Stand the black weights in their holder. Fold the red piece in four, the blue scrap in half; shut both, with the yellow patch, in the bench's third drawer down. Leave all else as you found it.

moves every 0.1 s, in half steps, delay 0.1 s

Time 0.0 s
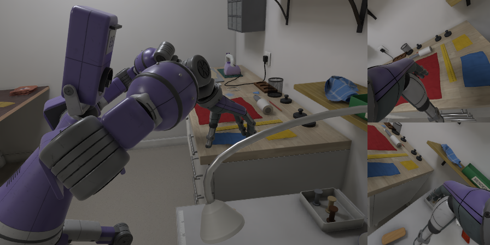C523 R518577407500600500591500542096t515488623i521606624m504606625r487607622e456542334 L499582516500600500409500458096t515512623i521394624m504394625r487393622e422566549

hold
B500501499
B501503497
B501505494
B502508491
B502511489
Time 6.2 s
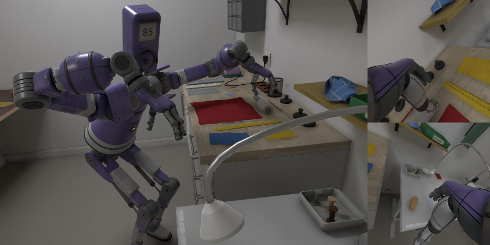C523 R475577427500600500586500449096t515488623i521606624m504606625r487607622e379542436 L581589534508600499405508529043t515482624i521424626m504424625r488424622e532573608

L569518573499484493500t500499500i500501500m500502500r500501500
L570518574499482493500t501487497i500509498m500506499
L569518573499482493500t500499500i500501500m500501500e489508521
L569518573499482493500t500492499i500505500m500502500e489504521
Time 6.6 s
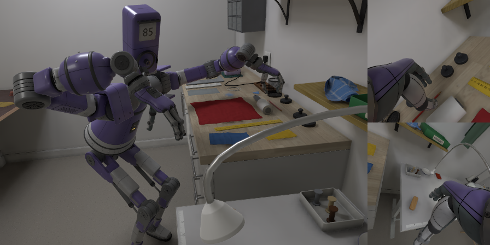C523 R475577427500600500586500449096t515488623i521606624m504606625r487607622e379542436 L596593550512599499402512517034t515477624i521429625m504428625r488426622e529576614

L569518573499484493500t499507501i500496501m500499501
L570518574499482493500
L570516574499482493500m500499500
L564520568499484493500t500502501
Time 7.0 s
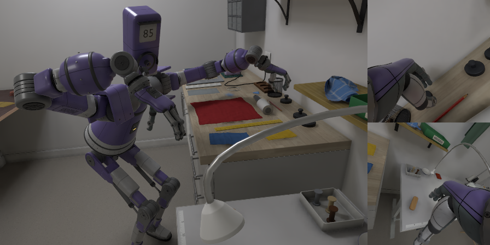C523 R475577427500600500586500449096t515488623i521606624m504606625r487607622e379543436 L612597566517599500401517504033t515476624i521429625m504428625r488427622e528578617

L558522558500486494500
L537528537502492496500
L519530518500496497500
L505518506
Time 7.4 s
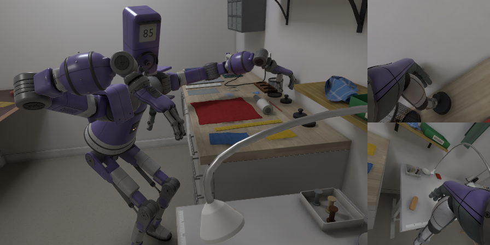C523 R475577427500600500586500449096t515488623i521606624m504606625r487607622e379543436 L624602579520598501402520494036t515479625i521428625m504428625r488427622e529580616

hold
L499500499
hold
hold
hold
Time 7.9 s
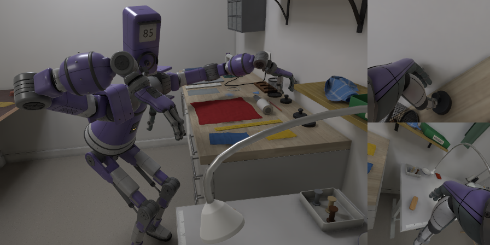C523 R475577427500600500586500449096t515488623i521606624m504606625r487607622e379543436 L625604580521598501402521493036t515479625i521428625m504428625r488427622e529581616

L499510499t500497499i500501500r500502500
L497522500t501491498i500504499m500502499e496500507
L499530501t500496499i500501500m500501500r500502500
L499532501t501492499i500504500m500502500
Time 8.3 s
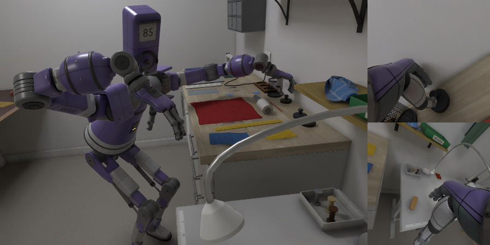C523 R475577427500600500586500449096t515488623i521606624m504606625r487607622e379542436 L624607580521598501402521493029t515474623i521430625m504429625r488428622e528581617

L500532500t501488497i500507499m500504499
L501524499t500505501i500499500m500501500
L499512499
Li500495501m500498501
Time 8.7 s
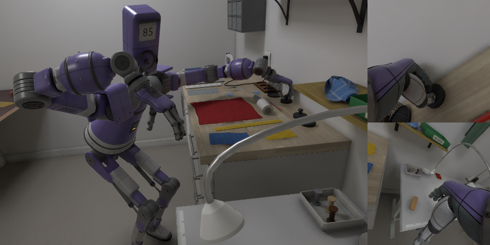C523 R475577427500600500586500449096t515488623i521606624m504606625r487607622e379542436 L624613580521598501402521493021t516468623i521433625m504431624r488429622e528583618

L500504500t499508502
Lt499507501
hold
Lt499498501i500505500m500505500r500505500
hold
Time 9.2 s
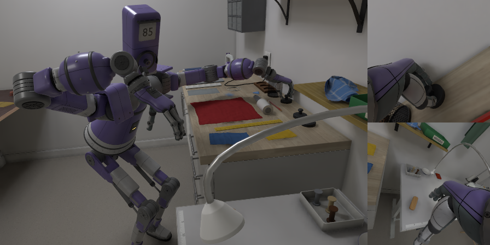C523 R474577427500600500586500449096t515488623i521606624m504606625r487607622e379542436 L624612580521598501402521493030t515474624i521429625m504430625r488429622e528583618

Li500505500m500505500r500505500
Lt500495500i500505500m500505500r500505500
Lt500495500i500503500m500500499r500505500
Lt500494500i500500499m500499500r500505500
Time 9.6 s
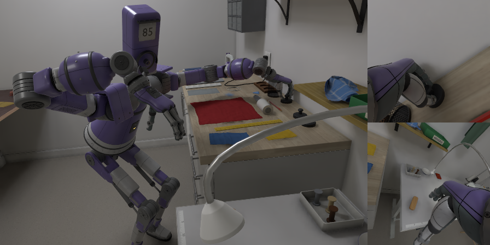C523 R474577427500600500586500449096t515488623i521606624m504606625r487607622e379542436 L624612579521598501402521493022t515472625i521434626m504434626r488435622e528583618

Lt500494500i500499500r500505500
Lt500494500r500505500
Lt500494500r500505500
Lt500494500r500505500
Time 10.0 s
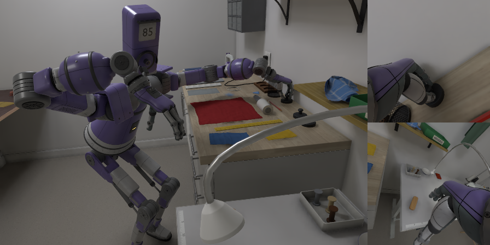C523 R474577427500600500586500449096t515488623i521606624m504606625r487607622e379542436 L624613579520598501402520493017t515465625i521433626m504433626r488441622e528583618

Lt500494499r500505500
Lt500498499i500503499m500502499r500496500
Lt500495498i500506499m500503499
Lt501492497i500508498m500504499
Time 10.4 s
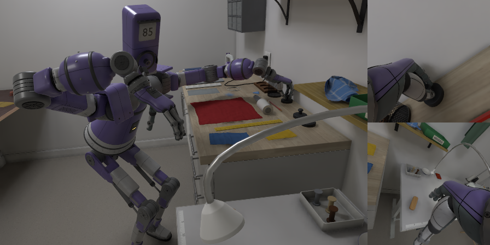C523 R474577427500600500586500449096t515488623i521606624m504606625r487607622e379542436 L624613579521598501402521493012t515460625i521433626m504433626r488446622e528583618

Lt501490496i499508498m500504499
Lm500504499
Lt500493498i499506499
Lt500496499i500505499
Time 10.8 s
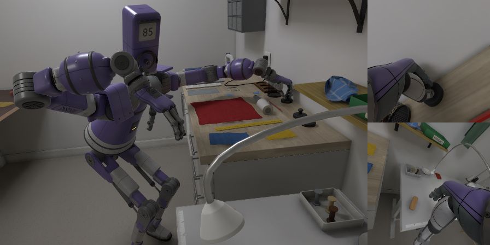C523 R475577427500600500586500449096t515488623i521606624m504606625r487607622e379542436 L624613580520598501402520493008t516458623i521436625m504434625r488440622e528583618

hold
L500492500
L500478500
L500456500m501502499
L500436500t501493498
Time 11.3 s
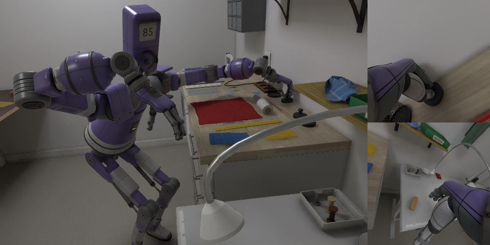C523 R475577427500600500586500449096t515488623i521606624m504606625r487607622e379542436 L624612580520598501402520493008t515459624i521437625m504435625r488440622e528582618

L481434507501496499500t501492497m500503499
L453452517501490499500t501491497i499504499
L430472525500488500500
L418488530499486501500i499505499m501505498r500501500
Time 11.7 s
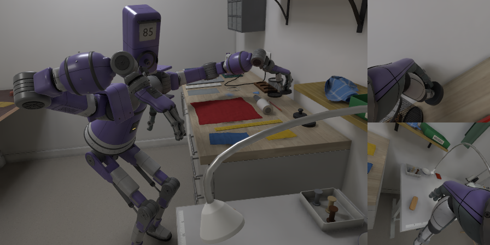C523 R475577427500600500586500449096t515488623i521606624m504606625r487607622e379542436 L620600581521598503403521490007t516458624i521438625m504434626r488440622e526579620

L415498538500484500500t500492497
L422500551500482500500
L437498565499482501500
L451498579500482503500
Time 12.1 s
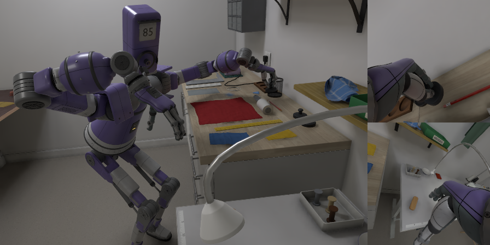C523 R475577427500600500586500449096t515488623i521606624m504606625r487607622e379542436 L602598590521598505405522479006t516458624i521438625m504435625r488441622e517580633

L470500588501482501500
L484500594500484500500
L497498593500484500500
L507498592501484501500
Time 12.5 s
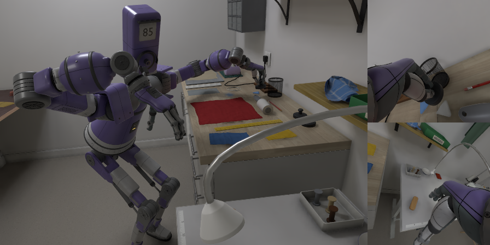C523 R475577427500600500586500449096t515488623i521606624m504606625r487607622e379542436 L595599609520598507408521467006t516458624i521438625m504435625r488441622e506579642

L516498590500484500500
L521498593500484500500
L527498590500484500500
L533498587501484499500
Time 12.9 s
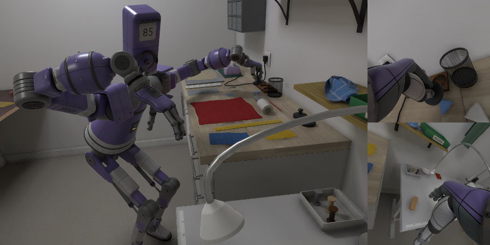C523 R475577427500600500586500449096t515488623i521606624m504606625r487607622e379542436 L598599629518598509413520456006t516458624i521438625m504435625r488441622e502578645

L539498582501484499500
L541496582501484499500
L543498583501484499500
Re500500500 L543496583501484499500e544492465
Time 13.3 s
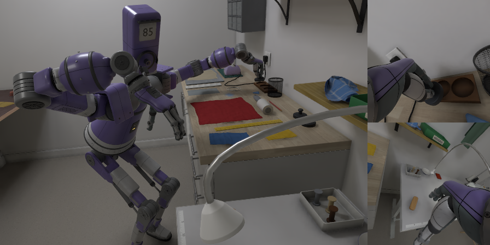C523 R475577427500600500586500449096t515488623i521606624m504606625r487607622e379542436 L606599648517598511419520445006t516458624i521438625m504435625r488441622e507579642

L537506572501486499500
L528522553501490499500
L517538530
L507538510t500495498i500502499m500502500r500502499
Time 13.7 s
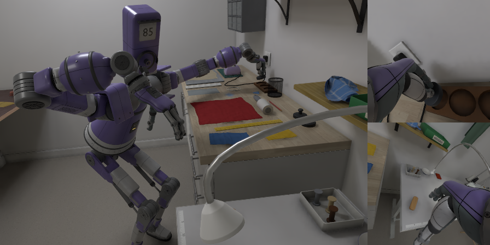C523 R475577427500600500586500449096t515488623i521606624m504606625r487607622e379542436 L614601663515598512424520438000t516454622i520441625m504437624r487441622e515578634

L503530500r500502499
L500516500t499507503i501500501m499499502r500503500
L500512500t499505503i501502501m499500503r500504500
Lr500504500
